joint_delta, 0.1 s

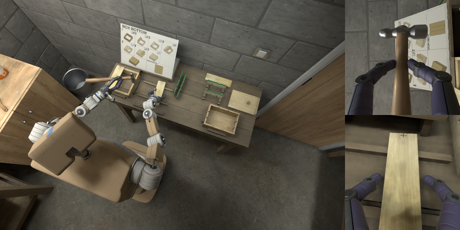R joints 36 -9 -44 50 14 -46 118, 590 -53 25, 70 7 -71, 10 -99 0, 73, tips 0 -45 146, 0 44 147. L joints 8 30 -33 120 8 -24 26, 500 149 275, 90 -43 0, 0 0 -100, 15, tips 0 15 145, 0 -17 146. Torso joints 577. Base. Camera 50 -384 1385, 29 12 -95, 35 -94 -1

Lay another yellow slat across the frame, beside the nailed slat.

R500500500501500499500492t500504500i500495500 L500499500500501503500485t500474486i500538477 B500500500
